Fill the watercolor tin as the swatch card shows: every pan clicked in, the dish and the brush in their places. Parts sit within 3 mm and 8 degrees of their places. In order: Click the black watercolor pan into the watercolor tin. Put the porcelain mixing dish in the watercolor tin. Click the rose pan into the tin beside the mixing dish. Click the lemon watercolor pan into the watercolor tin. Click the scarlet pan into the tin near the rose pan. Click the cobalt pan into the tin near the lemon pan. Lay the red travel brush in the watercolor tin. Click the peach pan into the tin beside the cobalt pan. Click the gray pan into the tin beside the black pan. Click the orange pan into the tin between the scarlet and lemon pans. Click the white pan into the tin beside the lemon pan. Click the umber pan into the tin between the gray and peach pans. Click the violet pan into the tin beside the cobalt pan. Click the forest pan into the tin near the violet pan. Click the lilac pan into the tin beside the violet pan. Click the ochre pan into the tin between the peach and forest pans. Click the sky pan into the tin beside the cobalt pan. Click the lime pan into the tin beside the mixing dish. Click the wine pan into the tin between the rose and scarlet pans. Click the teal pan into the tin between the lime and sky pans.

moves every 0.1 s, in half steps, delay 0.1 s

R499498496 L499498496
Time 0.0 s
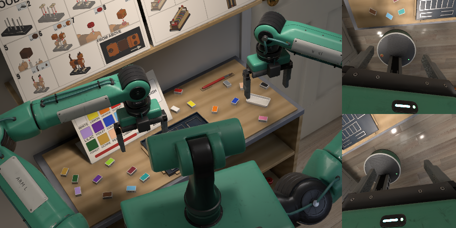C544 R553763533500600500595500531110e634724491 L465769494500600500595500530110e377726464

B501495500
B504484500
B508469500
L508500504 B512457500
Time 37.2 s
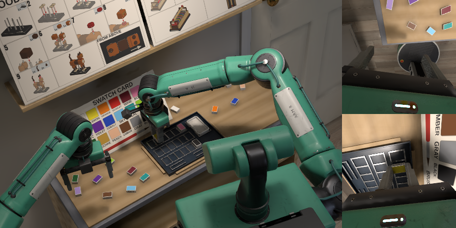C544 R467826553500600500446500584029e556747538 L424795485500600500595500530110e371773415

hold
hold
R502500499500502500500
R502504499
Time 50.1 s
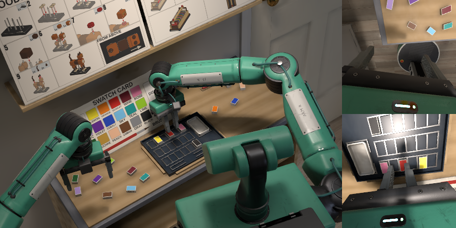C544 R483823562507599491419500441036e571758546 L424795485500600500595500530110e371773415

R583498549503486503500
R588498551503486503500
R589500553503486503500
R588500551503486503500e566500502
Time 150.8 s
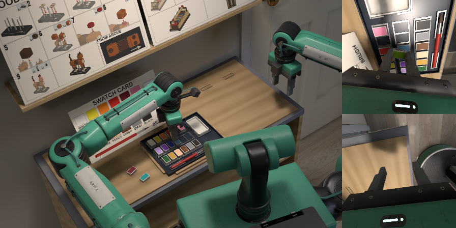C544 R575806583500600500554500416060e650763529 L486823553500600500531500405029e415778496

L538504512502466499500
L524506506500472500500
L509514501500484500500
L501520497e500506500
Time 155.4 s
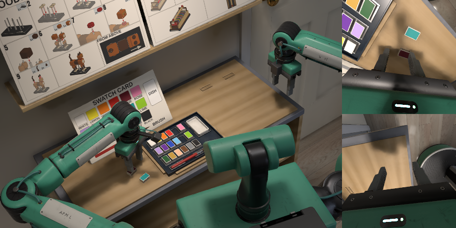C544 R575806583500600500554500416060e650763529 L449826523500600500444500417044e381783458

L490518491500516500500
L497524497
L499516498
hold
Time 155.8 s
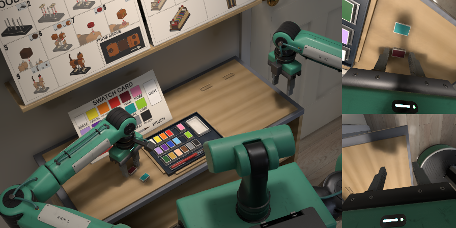C544 R575806583500600500554500416060e650763529 L447830522501600500436500423044e380785456

hold
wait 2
L502498499
hold
hold
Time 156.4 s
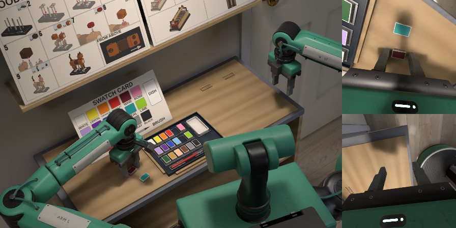C544 R575806583500600500554500416060e650763529 L447830522500600500436500423044e380785457

hold
L501498497500502500500
L503498497500504500474
L501500497501504502500
hold
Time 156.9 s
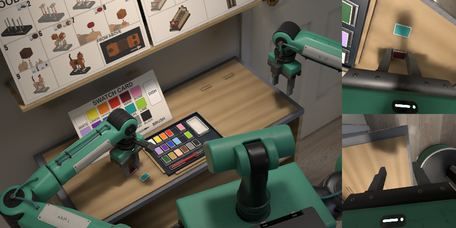C544 R575806583500600500554500416060e650763529 L448830522500600500435500424029e381785457

L499498498500500500500
L499496498
L501482497
L502470499500498500500
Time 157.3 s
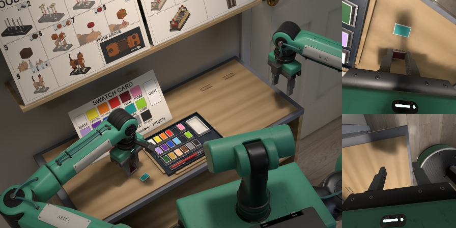C544 R575806583500600500554500416060e650763529 L448829522500600500435500424029e381785457

L506472506500488500500
L514482516500478500500
L525490527500470500500
L532494535500466500500
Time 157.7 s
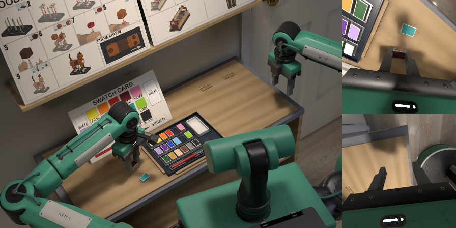C544 R575806583500600500554500416060e650763529 L451825525500600500447500415029e383783462

L538494540500466500500e530492549
L538494542502466499500e532490548
L538494542503464501500e534490547
L538496542502464499500
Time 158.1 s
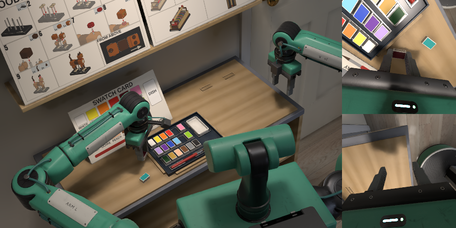C544 R575806583500600500554500416060e650763529 L458824534500600500468500405029e388781470

L539496543500466500500
L539494543500466500500
L541496543502466499500
L538498542502466499500
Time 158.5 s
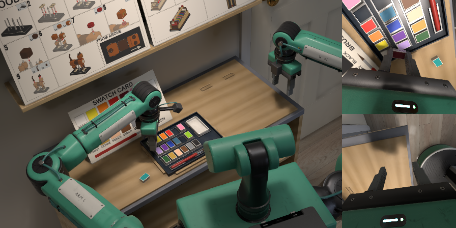C544 R575806583500600500554500416060e650763529 L467823544500600499494499400029e397780480

L538498542502466499500
L538498542503466501500
L539498543501464502500
L538498542500464500500e550492537
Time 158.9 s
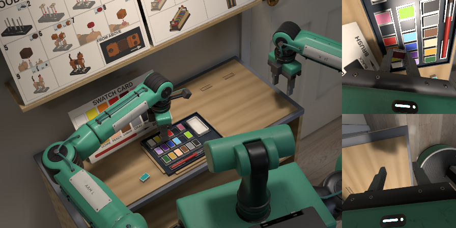C544 R575806583500600500554500416060e650763529 L477823555500600500524500403029e409779491

L534500535502466499500
L525500529502468499500
L518502519502470499500
L510506511502476499500
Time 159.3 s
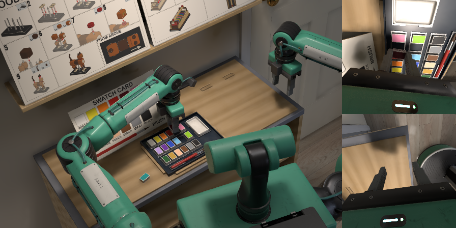C544 R575806583500600500554500416060e650763529 L483824562500600500548500412029e416779496

L504514505500486500500
L500520500
hold
L499502496
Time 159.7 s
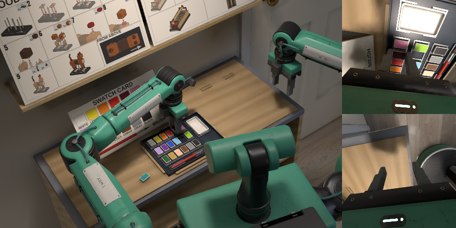C544 R575806583500600500554500416060e650763529 L484827563500600500553500415029e417780497

hold
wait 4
L497498497
hold
hold
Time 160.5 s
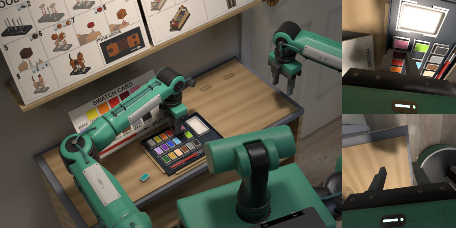C544 R575806583500600500554500416060e650763529 L484827562500600500553500415029e416781497

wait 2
L499500498
L499504498
L499508498
L499514498
L499516498
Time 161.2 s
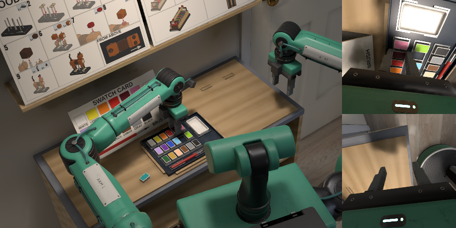C544 R575806583500600500554500416060e650763529 L484828562500600500553500415029e416781497

L499520498
L499518498
L499508498
L499500498500498500510
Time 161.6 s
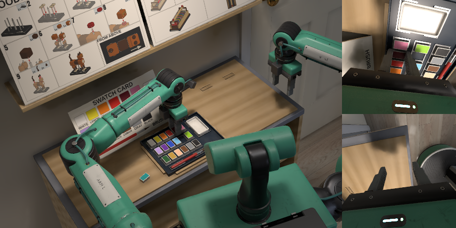C544 R575806583500600500554500416060e650763529 L484828562500600500553500415029e416782497

L499498498500500500506
hold
L497496497500500500500
hold
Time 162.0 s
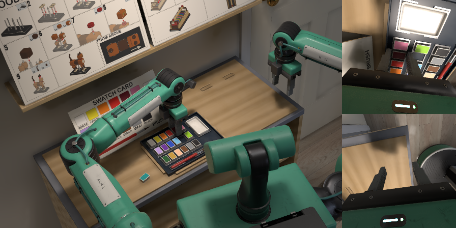C544 R575806583500600500554500416060e650763529 L484829562500600500553500415035e416782497

hold
L499498498
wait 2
L499480498e503486501
L499466496500502500500
